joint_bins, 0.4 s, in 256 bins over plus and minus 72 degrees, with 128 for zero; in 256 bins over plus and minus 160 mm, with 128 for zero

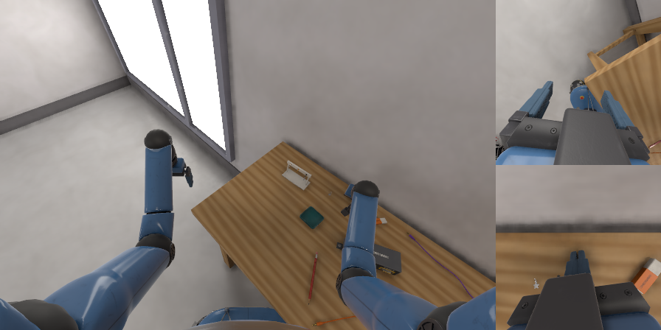R joints 23 16 78 -7 -64 14, 586 -460 17, 41 -30 -86, -58 -81 0, 3. L joints 7 27 88 0 -115 -7, 576 274 140, 0 0 -100, 0 -100 0, 94. Torso joints 705. Base. Camera 107 0 826, 63 0 -77, 0 -100 0

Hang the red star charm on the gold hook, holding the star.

130 127 132 135 123 116 57 128 128 128 128 128 128 255 128 128 128 128
